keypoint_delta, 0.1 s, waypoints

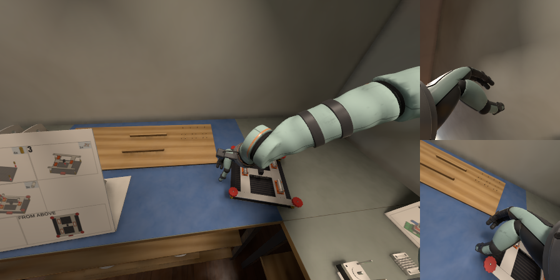R 52 380 275, -34 92 -19, 2 21 98, 46, tips 13 10 104, 20 69 106, 5 68 105. L -476 32 285, -38 57 73, 27 82 -51, 43, tips 13 -11 104, 20 -67 106, 5 -67 105. Base. Head -12 30. Camera 484, 3 66 75, 100 -4 0

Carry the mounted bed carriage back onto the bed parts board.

R565495513536520518545508529t500499500i500500500m500500501 L499500499503504500500496504t500500500m500501500 B500500501 E498499
